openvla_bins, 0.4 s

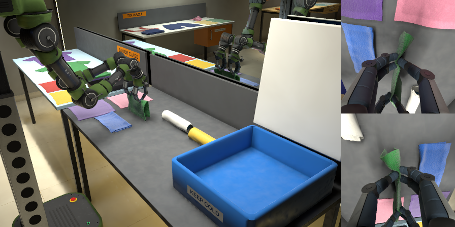R -184 -85 1876, -4 93 36, -81 18 -56, 0, tips 0 -8 145, 12 10 147, -12 9 146. L -257 -132 1981, -5 93 37, 81 -18 56, 0, tips 0 8 145, 12 -8 146, -12 -8 146. Base. Camera 1644, -4 -91 -42

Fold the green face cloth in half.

102 132 111 123 126 133 0 128 128 128 128 128 128 128 128 128 101 132 111 123 126 134 0 128 128 128 128 128 128 128 128 128 128 128 128
